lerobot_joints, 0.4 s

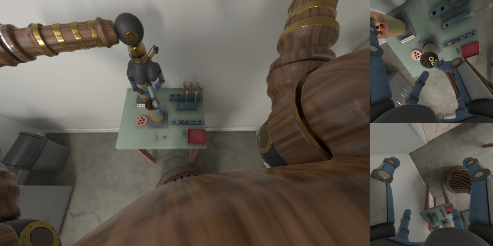R joints 30 107 85 117 72 87 -57, 108 -751 427, 0 0 -100, 0 100 0, 195, tips 0 -110 179, 109 0 179, 0 109 179, -109 0 179. L joints 24 94 -94 114 -88 84 1, 548 -32 292, -1 0 -100, 0 -100 0, 24, tips 0 22 178, 146 0 157, 0 -22 179, -144 0 159. Torso joints 467. Base. Camera 93 -26 829, 39 -16 -91, -37 -93 0
{"right_j1.pos": 30.2, "right_j2.pos": 107.0, "right_j3.pos": 84.6, "right_j4.pos": 116.5, "right_j5.pos": 72.4, "right_j6.pos": 87.3, "right_j7.pos": -57.1, "right_grip.pos": 100, "right_thumb_x.pos": 0.0, "right_thumb_y.pos": -109.6, "right_thumb_z.pos": 178.9, "right_index_x.pos": 109.4, "right_index_y.pos": 0.0, "right_index_z.pos": 179.0, "right_middle_x.pos": 0.0, "right_middle_y.pos": 109.4, "right_middle_z.pos": 179.0, "right_ring_x.pos": -109.4, "right_ring_y.pos": 0.0, "right_ring_z.pos": 179.0, "left_j1.pos": 23.7, "left_j2.pos": 94.1, "left_j3.pos": -94.0, "left_j4.pos": 114.4, "left_j5.pos": -87.8, "left_j6.pos": 84.5, "left_j7.pos": 0.6, "left_grip.pos": 13, "left_thumb_x.pos": 0.0, "left_thumb_y.pos": 21.9, "left_thumb_z.pos": 178.5, "left_index_x.pos": 146.3, "left_index_y.pos": 0.0, "left_index_z.pos": 157.2, "left_middle_x.pos": 0.0, "left_middle_y.pos": -22.1, "left_middle_z.pos": 178.9, "left_ring_x.pos": -144.0, "left_ring_y.pos": 0.0, "left_ring_z.pos": 159.5, "t1.pos": 467.1, "forward.pos": 0.0, "left.pos": 0.0, "turn_left.pos": 0.0}

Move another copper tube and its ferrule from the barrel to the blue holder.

{"right_j1.pos": 30.2, "right_j2.pos": 107.0, "right_j3.pos": 84.5, "right_j4.pos": 116.5, "right_j5.pos": 72.4, "right_j6.pos": 87.3, "right_j7.pos": -57.1, "right_grip.pos": 100, "right_thumb_x.pos": 0.0, "right_thumb_y.pos": -109.6, "right_thumb_z.pos": 178.9, "right_index_x.pos": 109.4, "right_index_y.pos": 0.0, "right_index_z.pos": 179.0, "right_middle_x.pos": 0.0, "right_middle_y.pos": 109.4, "right_middle_z.pos": 179.0, "right_ring_x.pos": -109.4, "right_ring_y.pos": 0.0, "right_ring_z.pos": 179.0, "left_j1.pos": 23.3, "left_j2.pos": 91.5, "left_j3.pos": -98.1, "left_j4.pos": 114.1, "left_j5.pos": -92.2, "left_j6.pos": 81.9, "left_j7.pos": 8.2, "left_grip.pos": 12, "left_thumb_x.pos": 0.0, "left_thumb_y.pos": 21.9, "left_thumb_z.pos": 178.5, "left_index_x.pos": 146.2, "left_index_y.pos": 0.0, "left_index_z.pos": 157.4, "left_middle_x.pos": 0.0, "left_middle_y.pos": -22.2, "left_middle_z.pos": 178.9, "left_ring_x.pos": -146.5, "left_ring_y.pos": 0.0, "left_ring_z.pos": 157.0, "t1.pos": 467.2, "forward.pos": 0.0, "left.pos": -0.1, "turn_left.pos": 0.0}
